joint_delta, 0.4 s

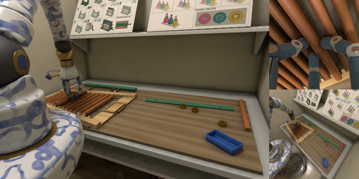R joints -25 41 10 101 -10 39 10, 465 252 852, 0 0 -100, 87 49 0, 21, tips 0 -18 146, 18 10 146, -15 8 146. Torso joints 539. Base. Camera -128 -398 1147, 84 43 -32, 44 -90 -5

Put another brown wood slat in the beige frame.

R496508496508493478502497t500500500i497499499m502500500 B500500500
